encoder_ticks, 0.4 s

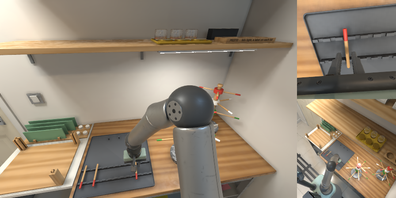R joints 1 25 26 127 -27 29 46, 426 147 61, 9 0 -100, 0 100 0, 23. Torso joints 548. Base. Head -9 30. Camera 22 136 724, 85 -13 -51, -15 -99 0
2059,2327,2345,3495,1741,2373,2575,23,548,0,0,2048,1949,2395

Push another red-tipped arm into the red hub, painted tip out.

2015,2378,2294,3492,1695,2324,2616,23,548,0,0,2048,1950,2395
